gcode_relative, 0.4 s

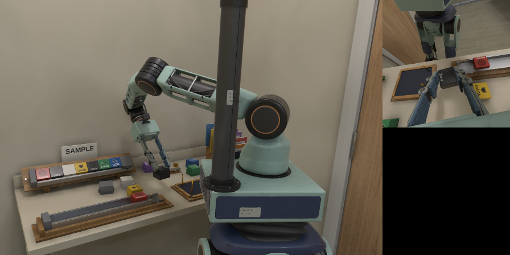R 343 281 940, -61 -42 -67, -57 82 1, 41. Base. Camera -761 278 1349, 97 -9 -23, -8 -100 4

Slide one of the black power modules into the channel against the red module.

G91 G1 X-18.7 Y-10.2 Z0.7 A-0.1 B-0.1 C-29.8 S31.8
